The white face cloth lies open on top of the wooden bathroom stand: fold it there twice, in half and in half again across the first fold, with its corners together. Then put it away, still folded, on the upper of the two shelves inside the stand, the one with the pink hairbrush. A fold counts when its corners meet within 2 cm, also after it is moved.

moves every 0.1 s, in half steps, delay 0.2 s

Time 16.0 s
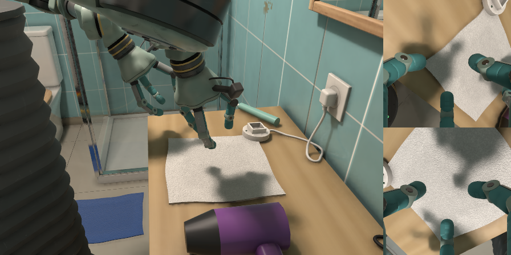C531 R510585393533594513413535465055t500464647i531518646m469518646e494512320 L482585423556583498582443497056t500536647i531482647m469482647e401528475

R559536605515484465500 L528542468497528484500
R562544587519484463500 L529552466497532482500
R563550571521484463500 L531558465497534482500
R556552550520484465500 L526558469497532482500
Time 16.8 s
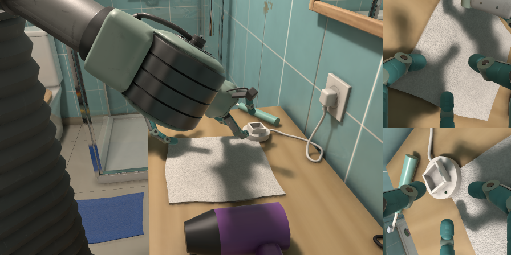C531 R530598420558573535437568463055t500464647i531518646m469518646e491534332 L492600414565572477567430475056t500536647i531482647m469482647e400537468

R498498501
hold
hold
hold
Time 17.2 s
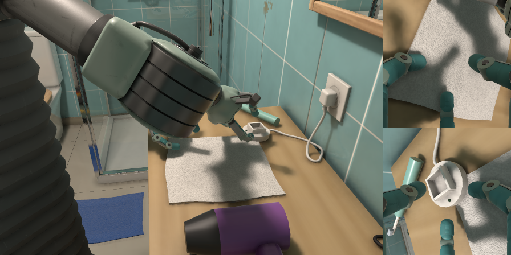C531 R531599421560571537440571463055t500464647i531518646m469518646e491535332 L493601413566571474566429474056t500536647i531482647m469482647e400537468

R503504503 L497506499
R509510507 L496514500
R513516510 L496520500
R514516512 L496520500
R510512509 L487514499
L477508497
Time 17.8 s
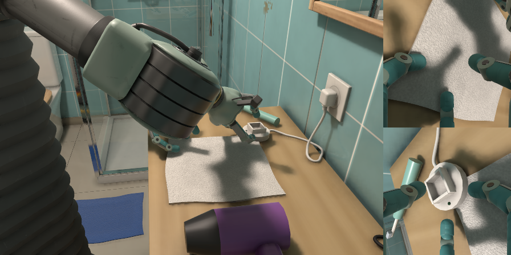C531 R533601422560571537439570463055t500464647i531518646m469518646e490537334 L492604413566571474566429474056t500536647i531482647m469482647e399538467

L465502495
L456500495i500498500m499498500e472526516
L452500495e469526518
R497496499 L449500494m498497500
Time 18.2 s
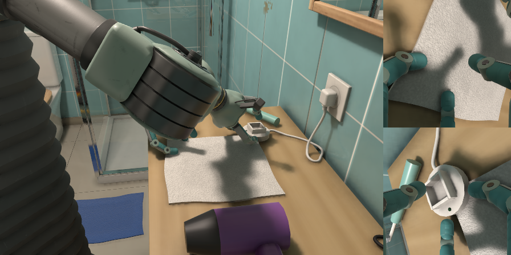C531 R534603423560571537439570463055t500464647i531518646m469518646e490537335 L490605412566571474565429474054t500536647i531484647m470484646e397541468

L452500495i500496499m498496500
L456500495i500496500
Li500496500m498496501
L480500498i499496500m498496501
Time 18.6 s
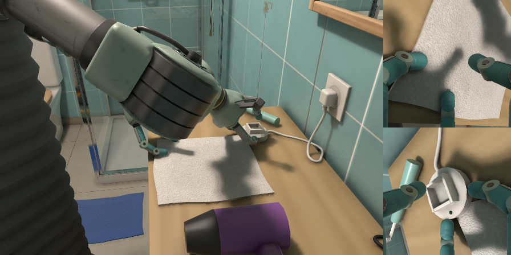C531 R534603423560571537439571463055t500464647i531518646m469518646e490537335 L483605412566571474565429474055t500536647i531484646m470484646e392544471

Lm498496501
L493500499i499496500
Li500496501m498496501
Lm498495501
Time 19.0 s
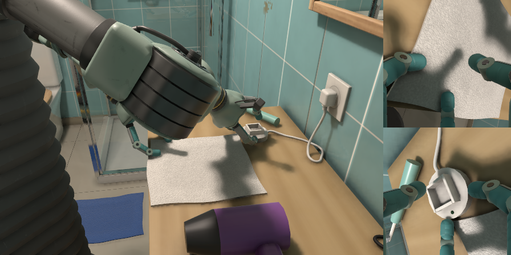C531 R534603423560571537439571463055t500464647i531518646m469518646e490537335 L481605411566570474565429474055t500536647i531483646m469483646e391545472

R496494500 L496498500
R487484495498502501500 L497488499
R477472486497504503500 L504478498
R461458475496508506500 L524478496i501497501
R449452463496510506500 L544484492i501499500
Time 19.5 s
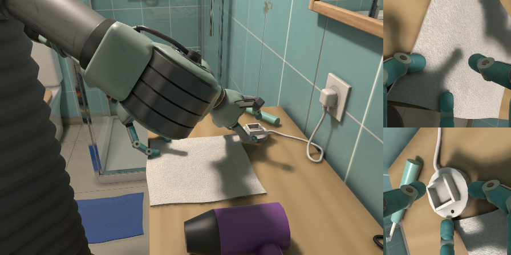C531 R533602422560571536439570463055t500464647i531518646m469518646e491537334 L481604411566571474566429474057t500536647i530480647m468480647e391545472

R433456446 L547500493i501502500m501502500
R423466429500502500500 L534512494m501503500
R415480415502498495500 L516516497i500502500
R412486407503496492500 L504512498
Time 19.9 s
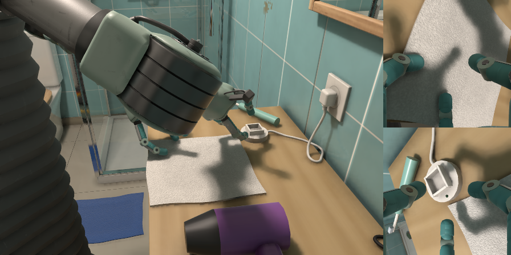C531 R524595415560573533436568465055t500464647i531518646m469518646e491532328 L487603410566571474566429474058t500536647i532481647m468480647e396541468

R409492406505496491500 L488506498
R411494406505498491500 L477504497m501501500
R411494406506498493500 L466502497
R407496405506496493500 L461500495m500498500
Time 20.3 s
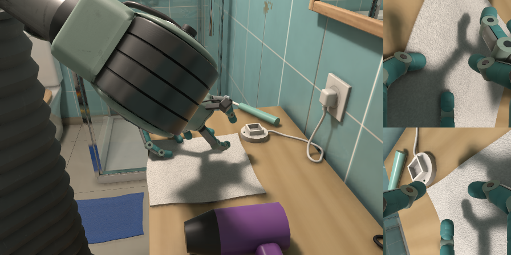C531 R512594401562570535440572465054t500464647i531518646m470517646e488525317 L487605410566571474565429474054t500534646i532483647m469484647e396542468

R408496405505496491500 L456500495i499498500
R406500408505496491500 L459496496i499497500
R401504412505500491500 L467484499m499497500
R394508417506506489500 L472468501m498496500
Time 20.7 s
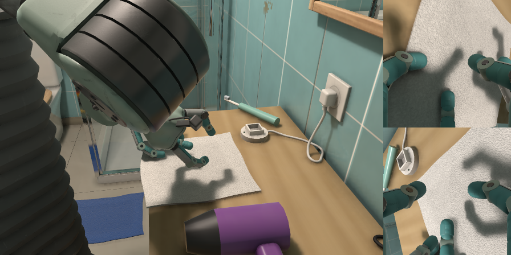C531 R496594384565566539443575466055t500464647i531518646m469518646e485519309 L481605409566571474565429474054t500536647i531484647m470484647e392545470

R386514423508514488500 L453464512499502498500i500497500
R380520430507520486500 L426468521498504496500i501500500m499500500e448508555
R376530436508524483500 L398484531498504494500m500501500e420522567
R378538444506526484500 L384500535498506494500e403534564
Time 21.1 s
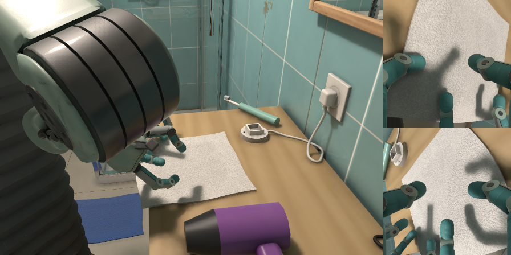C531 R482596374570561537446579472055t500464647i531518646m469518646e477526303 L476601411566570474565429473057t500536647i531481647m468481647e389545476

R399552459503528492500 L396524527495504489500e397546545
R425562474498528501500 L421546519494504485500e401558519
R457564486497526508500 L449560509493502483500
R476560495498522510500 L469562505493502483500
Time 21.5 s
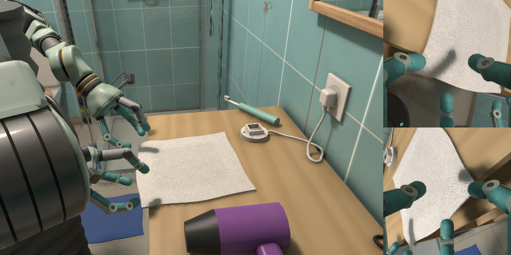C531 R465603366578556528447583481055t500464647i531518646m469518646e459542299 L460603415569566471561425474057t500536647i531482647m468481647e373551484

R488540498499516507500 L483546501
L489526500497500493500
L495508498
hold
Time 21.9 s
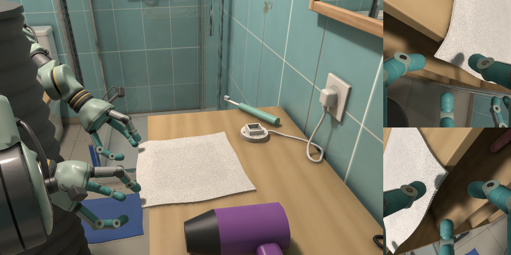C531 R463611365578560520442580486055t500464647i531518646m469518646e452548300 L457611416573561468555420475057t500536647i531482647m468481647e364558482

hold
hold
hold
R517502504499500498500 L504500498499496498500
R537506506500502496500 L509502500498494496500
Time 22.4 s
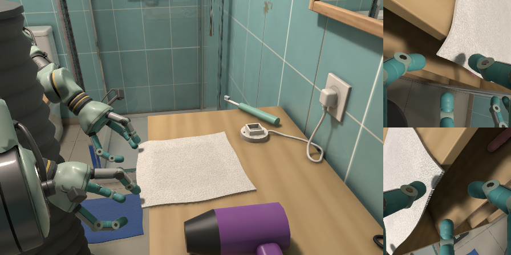C531 R462611365578560519442580486055t500464647i531518646m469518646e452549300 L456612416573560468555420476057t500536647i531482647m468481647e364559481

R553512507e534496518 L513506499498490496500
R555518507500504496500e534496518 L515506500498490496500
R542520506e525500517 L517506499500488496500
R521520504501504497500e508508514 L517506499499488494500
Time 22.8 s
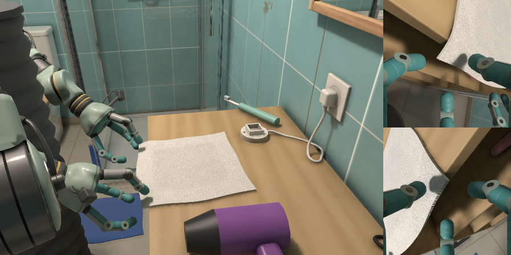C531 R469613366579558518443581487055t500464647i531518646m469518646e456548302 L458612416575559471555419479057t500536647i531482647m468481647e363561479

R501516502503506492500 L517504499499488494500
R487512501503510486500 L515506500498488494500
R481508502503514481500t500500499 L518504501498488494500
R479504502504516479500t500506499i497498500m503498500 L515506500498490494500t500496500i497502500m503502500
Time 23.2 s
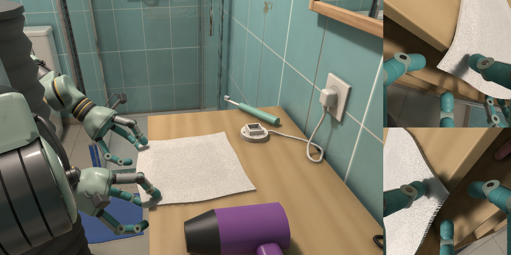C531 R472616367582555517446583489056t500463647i531518646m469518646e455550304 L462614416579556475554417482057t500536647i531482647m468481647e362565474

R483498501502512484500i496498500m504498500 L513500499499492494500t500495500i496503500m504503500
R491492500t500501499i496498500m504498500 L506496498499496494500t500495500i496503500m504503500
R497488499i496498500m504498500 L504490498499498494500t500495500i496502500m504503500
R502484499i496498500m504498500 L500488500t500495500i496502500m504502500
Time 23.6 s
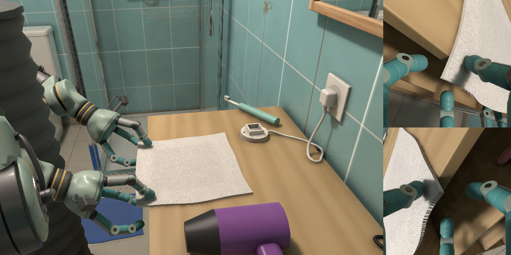C531 R470616367587548511453588494050t500464647i527516646m473516646e447556305 L464614416581554478552416486048t500531647i528484647m472484647e361568470

R504482500i496498500m504498500 L500488500498500494500t500495500i496502500m504502500
R504482500t500499500i496498500m504498500 L498488501498500494500t500495500i496502500m504502500
R502482499i496498500m504498500 L498488501498500494500t500495500i496502500m504502500
R502482499i496498500m504498500 L500488500499500494500t500495500i496502500m504502500
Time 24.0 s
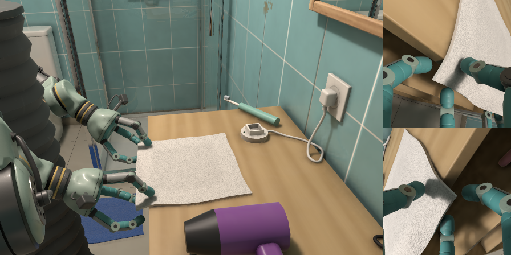C531 R470614367587547511453588494044t500463646i523514646m477514646e447555304 L465613416583552478550414487037t500525647i523486647m476486647e360568470

R502482499i496498500m504497500 L500486500499500494500t500495500i496503500m504502500
R504482498i496498500m504497500 L499486498499500494500t500495500i495505499m504502500
R502484499i496497500m504497500 L500484500499500494500t500495500i495506499m504503500
R502484499i496497500m504498500 L499484498499500494500t500495500i494508498m504503500
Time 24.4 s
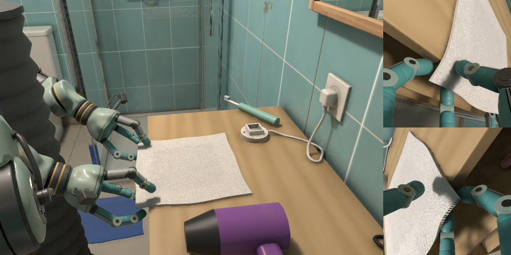C531 R471612367587547511453588494037t500463646i518511646m482511646e448554304 L465612416584549478548413487029t500518647i521484648m481489647e359569469

Ri496497500m504498500 Lt500495500i494509498m504503500
Ri496498500m504498500 Lt500495500i493511498m505502500
Ri496498500m504497500 Lt500495500m505502500
Ri496497500m504497500 L499492498499500498500t500495500i492513497m505503500
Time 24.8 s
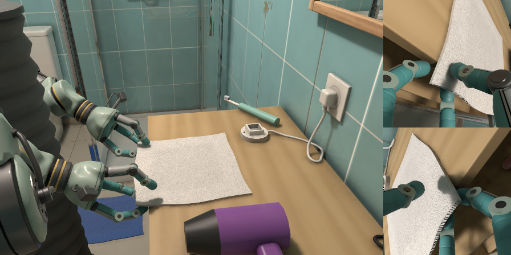C531 R472610367587547511453588494030t500463646i514508647m486508647e448554303 L465611416585547478546412488023t500512647i520480649m486492647e359569469

R500496500i496497500m505497500 L499494498t500494500i491514497m505503500
Ri496497500m505497500 Lt500493499m506504499
Ri495497500m505496500 Lt500498499i490515497m507505499
Ri495497499m506496499 Li490516496m507505498
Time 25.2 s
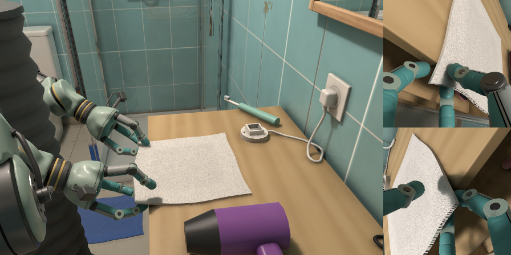C531 R471610367587547511453588494025t500463646i510506647m490507647e448554303 L465610416585547478546412488018t500509648i519479650m489492648e358569469

Ri495496499m506495498 Li489516496m507506498
R504496498i495496499m507495498 L498494496i488517495m503503498
R504488498i495497500 L498484496
R504478498i494497499m507495498 L498474494i488517495
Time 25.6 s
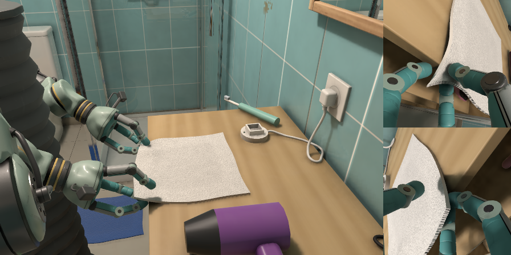C531 R471610367587548511453588494019t500463646i506503647m493505648e448554303 L465610416585547478546412488015t500511648i516481651m492494649e358569469

R504468498t500504500i493497496m508494495 L498466494i487518495
R504466498t500516496i480490485m521484484 L498462496
R497474499t500528490i468485471m533479469 L497466497i484523494
Rt500532484i462484460m540477456
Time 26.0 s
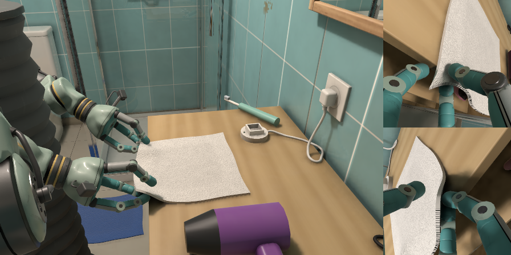C531 R472607367587547511453588494012t500469645i503496645m495502647e449552302 L465608416585548478546412488019t500510648i517473653m491494648e359568470

Rt500497502i505510507m499497500 Lt500484491i477531482m519512487
R498496501t500499503i509511516m501495500 L494502502t500473483i470523471m532520473
Rt500508498i503508512m508490492 Lt500475485i474519475m529519476
Rt500524485i486497486m523481470 Lt500481490i481514484m522515484
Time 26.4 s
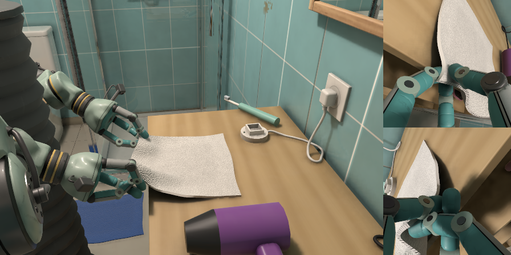C531 R471605367587547511453588494020t500482643i482484629m512499639e449552302 L465605415586547478545411488000t500509647i503496647m493494648e359568471

Rt500520489 Lt500482490
Rt500511495i492503494m514485480
Rt500504499i501508507m505490491 L496498502
Rt500507499i504510512m503491494 L496500502
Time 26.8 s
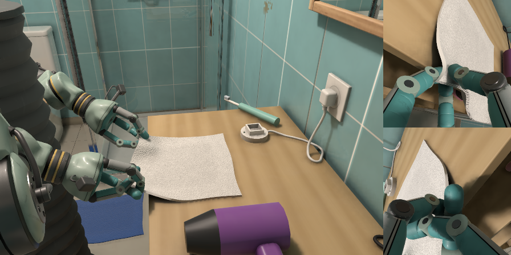C531 R472605367587547511453588494031t500503633i470475614m527492625e449552302 L465605416585547478545412488000t500509647i503496647m492493648e359568471

Rt500508498i503509510m504491492
Rt500508497i502509508m504490491
Rt500507495i502508506m505489490
hold
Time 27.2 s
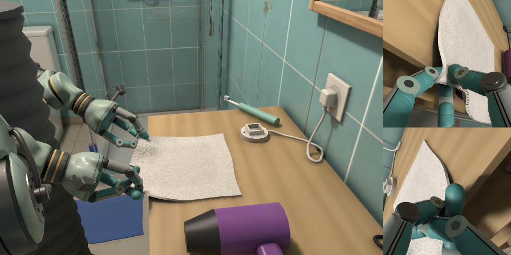C531 R472605367587547511453588494031t500507635i471477616m526494627e449552302 L465605416585547478545412488000t500509647i503496647m492493648e359568471

hold
R497500499t500502499i508507511m503494494
R497504499t500490505i527517523m484505509
R497506499t500470511i550530530m459520518
R496508500t500466510i553536528m452523517
R496508500i542527518m462513510
R496508502t500489500i524518507m478506503
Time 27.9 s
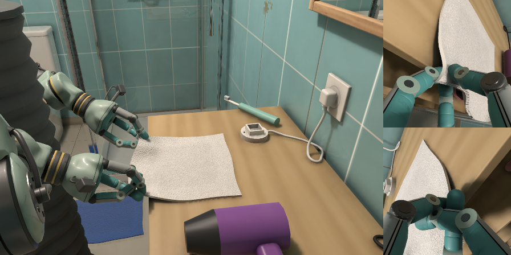C531 R472606367587547511453588494006t500486644i493491633m503507641e449552302 L465605416585547478545412488000t500509647i503496647m492493648e359568471

R498508501t500497499m490501501
R497510499
R496510500
R496510500t500498501
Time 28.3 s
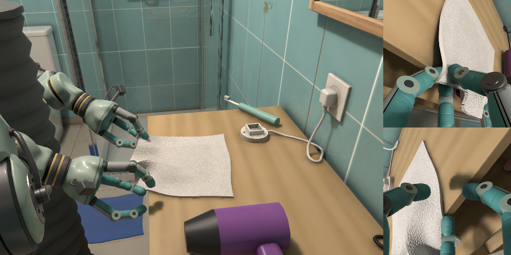C531 R472608367587547511453588494045t500470646i527515647m474516647e448553302 L465605416585547478545412488000t500509647i503496647m492493648e359568471

R496510500t500498501
R496510500
R496510500
R496510500
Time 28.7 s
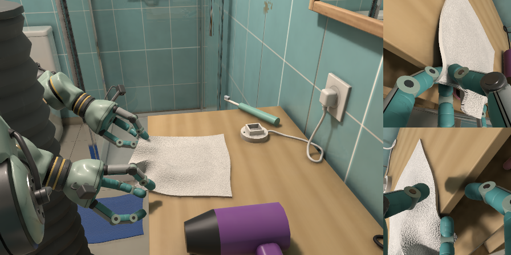C531 R471610367588547511453588494047t500468647i527516647m473516647e448554303 L465605416585547478545412488000t500509647i503496647m492493648e359568471

R496506500
hold
hold
hold
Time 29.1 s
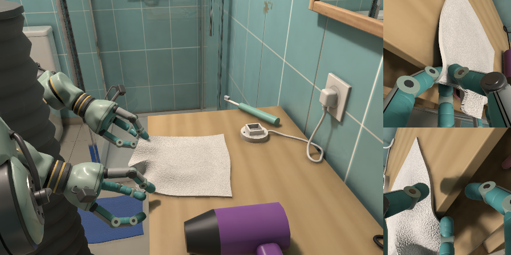C531 R471611367588547511453588494047t500468647i527516647m473516647e447554303 L465605416585547478545412488000t500509647i503496647m492493648e359568471

R494488492t500496500i504502500m496502500
R492476486
R495456485501502502500e510478483
R504440489501506506500e514474483
R522428506499512513500e520480491
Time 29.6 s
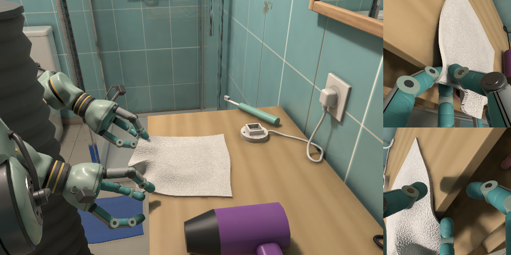C531 R471610366587547511453588494054t500465647i530518647m470517647e448553302 L465605416585547478545412488000t500509647i503496647m492493648e359568471

R540424522497516519500
R555438537497516529500
R566458546497510538500
R571484552498504546500
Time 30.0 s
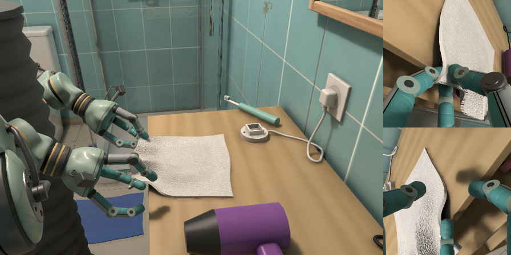C531 R474600366584554505447584496055t500464647i531518647m469518647e451550301 L465605416585547478545412488000t500509647i503496647m492493648e359568471

R571504552498500551500
R562514547499498548500
R552516539500498541500
R533510525499500529500
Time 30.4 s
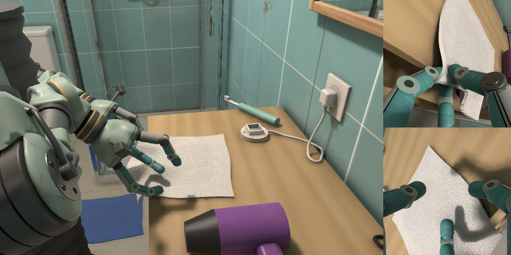C531 R485598374569572502428569497055t500464647i531518647m469518647e462547306 L465605416585547478545412488000t500509647i503496647m492493648e359568471

R514504513500500515500 L496496500
hold
hold
hold
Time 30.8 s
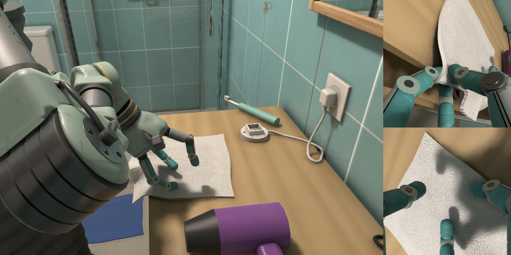C531 R490601378557582502418558497055t500464647i531518647m469518647e468544308 L465605416585547478545412488000t500509647i503496647m492493648e359568471

hold
hold
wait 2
R497506499
R497516499
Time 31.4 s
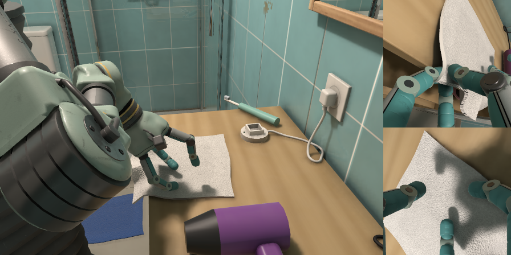C531 R490601378557582502418557497055t500464647i531518647m469518647e468544308 L465605416585547478545412488000t500509647i503496647m492493648e359568471

R497524497
R498526496
R506518493500496500500
R513510490500492500500
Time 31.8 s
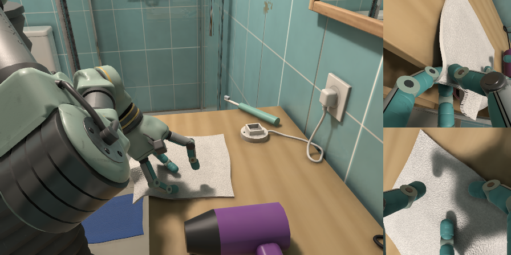C531 R490604378557582502418557497055t500464647i531518647m469518647e468544308 L465605416585547478545412488000t500509647i503496647m492493648e359568471

R520502485500486500500
R524502481500484500500m500501500
R528500479500482500500
R530500478500482500500m500502500
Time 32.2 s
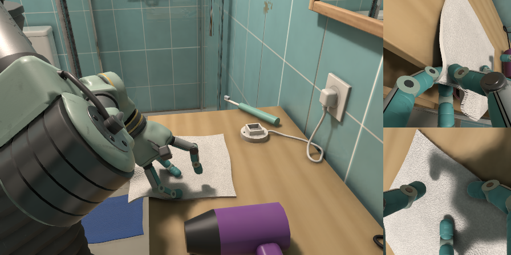C531 R493605376557582506418557492055t500464647i530517646m469517646e471539306 L465605416586547478545412488000t500509647i503496647m492493648e359568471

R528500479500482500500i502502501
R523500482500484500500
R516500487
hold
